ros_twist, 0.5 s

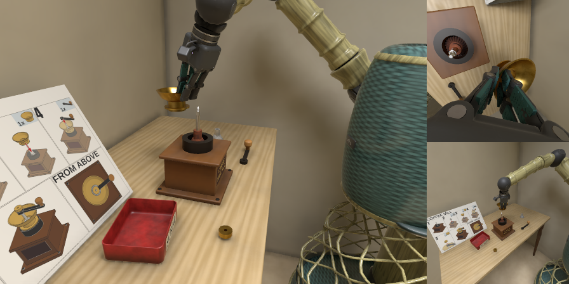R 690 91 236, 32 -26 -91, 70 -58 42, 9. Camera 559 778 388, 8 -92 -39, -99 -10 3

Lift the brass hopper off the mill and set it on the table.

twist: {linear: {x: 0.115, y: -0.128, z: -0.190}, angular: {x: -0.01, y: -0.01, z: -0.31}}
gripper: {position: 0.000}
